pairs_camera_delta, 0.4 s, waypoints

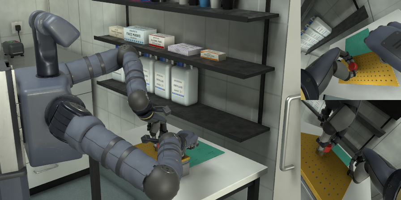R 130 192 1603, 23 67 71, 35 -74 58, 0, tips 18 40 105, 19 52 107, 7 44 68, -10 41 61, -21 40 55. L 30 157 1624, 2 94 33, -52 29 -80, 25, tips 15 -25 124, 24 -65 125, 6 -65 125, -10 -41 65, -21 -39 58. Camera 1589, -2 -94 -33

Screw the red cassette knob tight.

R: position x=+0 y=+2 z=+1 rotation rx=+0.1 ry=+0.0 rz=+0.1 thumb thumb_x=+0 thumb_y=+1 thumb_z=+0 index index_x=+1 index_y=-2 index_z=+0 middle middle_x=+0 middle_y=+0 middle_z=+0 ring ring_x=+0 ring_y=+0 ring_z=+0 little little_x=+0 little_y=+0 little_z=+0 | L: position x=+0 y=+2 z=+2 rotation rx=+0.4 ry=+14.6 rz=+5.0 grip=-17 thumb thumb_x=+3 thumb_y=-29 thumb_z=-10 index index_x=-2 index_y=+14 index_z=-4 middle middle_x=-1 middle_y=+13 middle_z=-5 ring ring_x=+0 ring_y=+0 ring_z=-4 little little_x=+1 little_y=+0 little_z=-4
